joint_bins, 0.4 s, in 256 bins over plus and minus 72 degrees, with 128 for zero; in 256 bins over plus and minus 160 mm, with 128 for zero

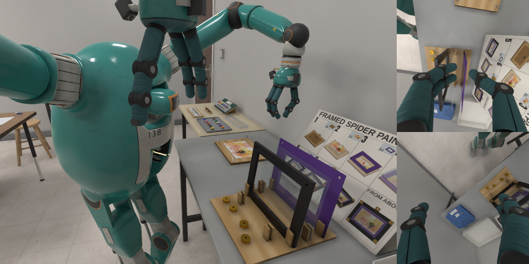R joints 96 81 -47 107 115 -116 -33, 370 -286 1195, 0 0 -100, 0 100 0, 126, tips 0 -75 146, 12 74 147, -12 74 147. L joints 128 60 -120 92 -51 70 84, 482 202 1054, -5 -5 -100, 72 69 -7, 22, tips 0 20 145, 12 -19 146, -12 -19 146. Torso joints 483. Base. Camera 529 -545 1264, -39 84 -37, 91 42 -1

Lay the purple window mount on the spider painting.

128 128 128 128 128 128 128 255 128 128 128 128 128 128 128 128 128 115 105 134 96 134 132 121 44 128 128 128 128 128 128 128 128 128 128 128 128 128
